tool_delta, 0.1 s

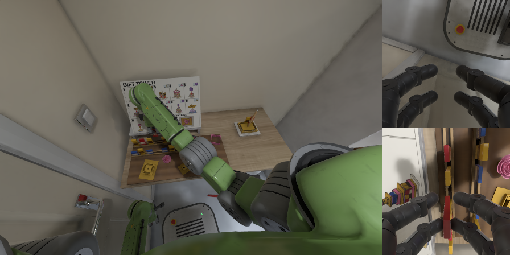R -190 569 410, -1 100 8, 11 8 -99, 16, tips 18 -16 147, 18 16 146, -18 11 147, -18 -10 147. L -224 912 40, 0 100 0, 43 0 -90, 21, tips 18 18 146, 18 -18 147, -18 -18 147, -18 18 147. Base. Head -14 53. Camera 1590, 0 80 60, 100 0 0

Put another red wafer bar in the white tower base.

R533506495500501517500i500501500m500491496r500509496 L500500500500500500501t500500500i500500500m500500500r500500500 B500500500
